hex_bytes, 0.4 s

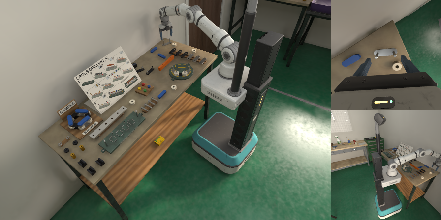R -77 1060 1824, 0 100 0, 88 0 47, 88. Base. Camera 1136, -6 75 66, 100 8 0

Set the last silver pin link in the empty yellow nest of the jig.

80880581B800800800345800800800
